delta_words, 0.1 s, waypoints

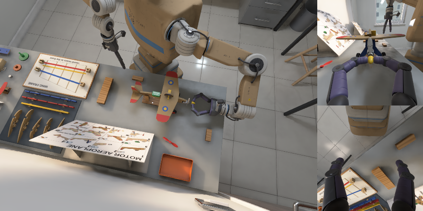R -228 778 568, 0 100 0, 60 0 -80, 126, tips 0 -74 146, 0 74 147. L 164 805 314, -98 0 21, 21 0 98, 9, tips 0 14 129, 0 -11 130. Base. Camera 880, 0 94 35, 100 0 0

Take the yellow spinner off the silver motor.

R left 1 near 1 L right 48 near 20 tipnear 3 cw 3 tipright 10 close 9t500497498i500506496 B500500500
